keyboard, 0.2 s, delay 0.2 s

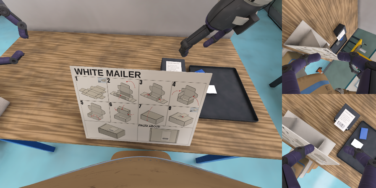R 144 216 278, -17 94 30, 87 0 49, 60, tips 0 -39 137, 0 38 138. L -294 205 276, 67 69 27, 43 -66 62, 32, tips 0 25 130, 0 -24 130. Base. Head 0 57. Camera 536, 0 84 54, 100 0 0

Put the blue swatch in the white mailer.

R> x1 B -2 -10 -0.6
